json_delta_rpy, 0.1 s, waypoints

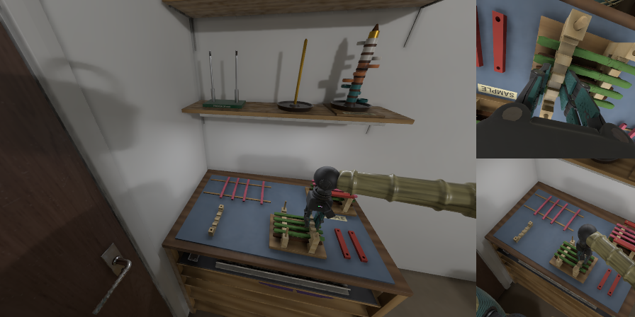R 558 -377 112, 0 0 -100, 31 95 0, 29. Base. Camera 140 -11 694, 86 -9 -51, -11 -99 0

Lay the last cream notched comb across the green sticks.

{"arm": {"position": {"x": 0.7, "y": 6.4, "z": 59.9}, "rotation": {"roll": -0.5, "pitch": 0.1, "yaw": 0.2}, "grip": 0.28}}
